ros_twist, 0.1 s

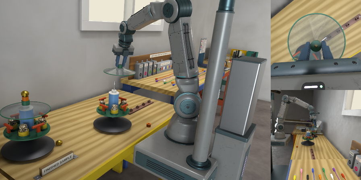R 545 -120 317, 30 -16 -94, -45 -89 0, 29. Base. Camera -296 884 570, 56 -78 -29, -80 -60 7

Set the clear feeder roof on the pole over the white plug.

twist: {linear: {x: -0.133, y: 0.229, z: 0.007}, angular: {x: 0.00, y: 0.00, z: 0.00}}
gripper: {position: 0.021}
cmd_vel: {linear: {x: 0.000, y: 0.000}, angular: {z: 0.00}}
